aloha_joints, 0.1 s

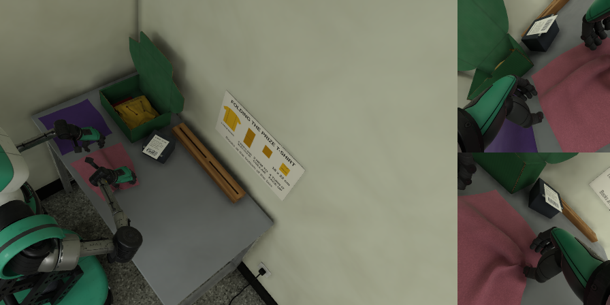R joints 62 24 -94 100 20 -73 85, 452 21 20, 2 0 -100, 100 8 2, 41, tips 15 15 124, 21 70 125, 4 71 125, -13 71 122, -28 73 109. L joints -4 22 -5 120 15 -72 9, 438 227 49, 1 1 -100, -99 11 -1, 40, tips 15 -20 124, 21 -74 125, 4 -75 125, -13 -75 122, -27 -77 109. Torso joints 312. Base. Camera 78 -694 1534, 48 30 -82, 74 -64 19
[-0.062, 0.383, -0.091, 2.096, 0.269, -1.257, 0.163, 0.42, 0.015, -0.020, 0.124, 0.021, -0.074, 0.125, 0.004, -0.075, 0.125, -0.013, -0.075, 0.122, -0.027, -0.077, 0.109, 1.090, 0.419, -1.641, 1.745, 0.351, -1.269, 1.482, 0.42, 0.015, 0.015, 0.124, 0.021, 0.070, 0.125, 0.004, 0.071, 0.125, -0.013, 0.071, 0.122, -0.028, 0.073, 0.109, 0.312, 0.000, 0.000, 0.000]

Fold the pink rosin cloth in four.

[-0.065, 0.379, -0.096, 2.095, 0.261, -1.251, 0.165, 0.43, 0.015, -0.019, 0.124, 0.021, -0.074, 0.125, 0.004, -0.075, 0.125, -0.012, -0.075, 0.122, -0.027, -0.078, 0.109, 1.103, 0.432, -1.627, 1.776, 0.367, -1.291, 1.472, 0.46, 0.015, 0.016, 0.124, 0.021, 0.074, 0.125, 0.004, 0.075, 0.125, -0.013, 0.075, 0.122, -0.028, 0.077, 0.109, 0.312, 0.000, 0.000, 0.000]
